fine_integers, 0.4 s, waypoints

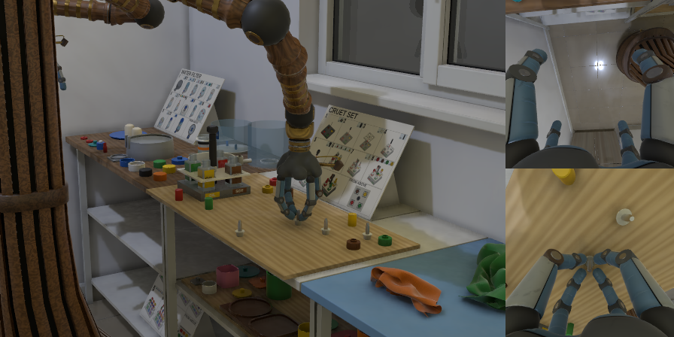R 557 -376 47, 0 0 -100, -100 1 0, 25, tips 0 -22 178, 23 0 178, 0 22 178, -23 0 178. L 111 654 310, 0 0 -100, 66 -75 0, 195, tips 0 110 179, 110 0 179, 0 -110 179, -110 0 179. Base. Camera -548 -2062 698, 48 84 -25, 87 -49 0
55678,-37643,4736,-22103,22298,33,2462,0,-2204,17785,2309,42,17780,-11,2218,17761,-2336,11,17772,11084,65389,31002,-29360,-11037,-7,19540,0,10971,17885,10970,3,17886,-3,-10982,17879,-10981,0,17880,0,0,0

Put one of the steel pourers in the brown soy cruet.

55767,-37644,4678,-22097,22299,-5,872,0,-1674,17580,1583,42,17498,-11,1490,17450,-1589,10,17486,11087,65401,30991,-29369,-11042,-2,19540,0,10971,17885,10970,3,17886,-4,-10982,17879,-10981,-1,17880,-3,5,0
